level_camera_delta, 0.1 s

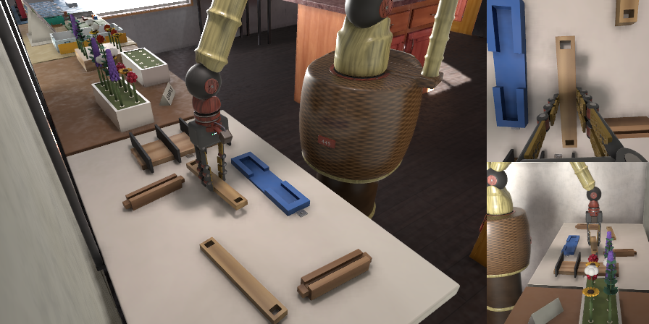R -104 580 781, 0 100 0, -79 0 -61, 35. Base. Camera 628, -2 56 83, 100 4 0

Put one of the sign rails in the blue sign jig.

R542483509501504500465
